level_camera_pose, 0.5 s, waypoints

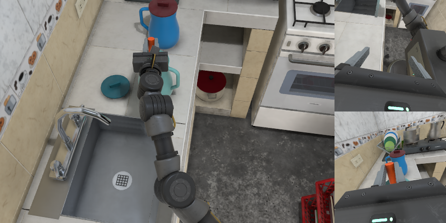R -72 841 819, -1 10 99, 100 -1 1, 23. L -48 953 -145, 20 58 79, 95 7 -29, 110. Camera 1482, -2 84 54, 100 2 0
R482710455499510599600499501023 L488738214520558579595507471110

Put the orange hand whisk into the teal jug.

R482729457499523597600499501000
